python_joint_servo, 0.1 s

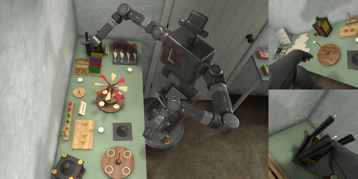R joints 37 88 -72 84 57 -74 129, 244 -689 51, 0 1 -100, -47 -88 -1, 13, tips 15 33 124, 22 60 125, 4 61 125, -12 61 122, -28 59 109. L joints 86 53 -78 116 59 -81 62, 484 203 286, 0 0 -100, -100 0 0, 96, tips 15 12 123, 21 -106 124, 4 -106 125, -13 -107 122, -28 -104 102. Torso joints 363. Base. Camera 1057 492 1521, -45 -37 -81, -73 67 10
right.servo_j([0.638, 1.534, -1.257, 1.472, 0.997, -1.292, 2.253])
right.gripper.move(0.013)
right.move_thumb(0.015, 0.033, 0.124)
right.move_index(0.022, 0.060, 0.125)
right.move_middle(0.004, 0.061, 0.125)
right.move_ring(-0.012, 0.061, 0.122)
right.move_little(-0.028, 0.059, 0.109)
left.servo_j([1.505, 0.931, -1.360, 2.017, 1.032, -1.418, 1.084])
left.gripper.move(0.096)
left.move_thumb(0.015, 0.012, 0.123)
left.move_index(0.021, -0.106, 0.124)
left.move_middle(0.004, -0.106, 0.125)
left.move_ring(-0.013, -0.107, 0.122)
left.move_little(-0.028, -0.104, 0.102)
torso.move(0.363)
base.move(0.000, 0.000, 0.000)

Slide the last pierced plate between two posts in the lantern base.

right.servo_j([0.638, 1.536, -1.256, 1.474, 0.997, -1.293, 2.252])
right.gripper.move(0.015)
right.move_thumb(0.015, 0.032, 0.124)
right.move_index(0.022, 0.062, 0.125)
right.move_middle(0.004, 0.062, 0.125)
right.move_ring(-0.012, 0.062, 0.122)
right.move_little(-0.028, 0.064, 0.109)
